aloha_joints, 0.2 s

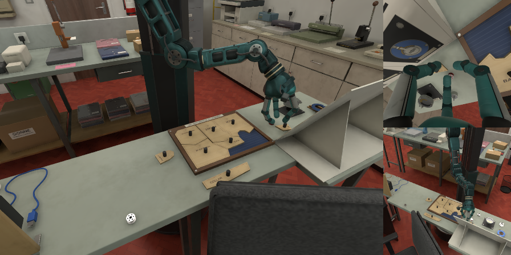R joints -91 20 84 -18 -55 -154, 102 520 65, 2 19 -98, -34 -92 -19, 29, tips 0 -23 153, 20 11 152, -20 11 152. Torso joints 777. Base. Camera 750 432 463, -75 -28 -60, -33 94 -3
[-1.588, 0.341, 1.463, -0.308, -0.963, -2.692, 0.20, 0.000, -0.023, 0.153, 0.020, 0.011, 0.152, -0.020, 0.011, 0.152, 0.777, 0.000, 0.000, 0.000]

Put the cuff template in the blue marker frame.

[-1.627, 0.534, 1.163, -0.270, -0.988, -2.724, 0.20, 0.000, -0.024, 0.152, 0.020, 0.012, 0.152, -0.020, 0.011, 0.152, 0.777, 0.000, 0.000, 0.000]
